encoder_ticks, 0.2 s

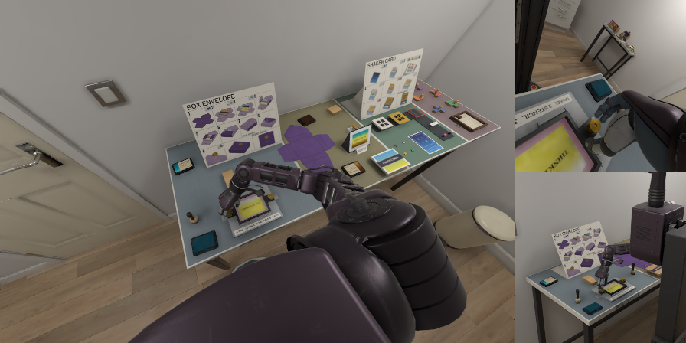R joints 27 35 -55 94 76 -66 -67, 370 -62 59, 0 0 -100, -21 98 0, 34, tips 12 16 104, 20 63 105, 5 63 105, -8 34 55, -18 33 50. Torso joints 864. Base. Head -29 57. Camera 112 -36 711, 47 -26 -84, -48 -88 0
2359,2449,1425,3112,2916,1299,1288,34,12,16,104,20,63,105,5,63,105,-8,34,55,-18,33,50,864,0,0,2048,1724,2700

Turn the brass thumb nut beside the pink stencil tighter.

2389,2413,1401,3069,2932,1259,1227,34,12,17,104,20,63,105,5,63,105,-8,34,55,-18,33,49,864,0,0,2048,1724,2700
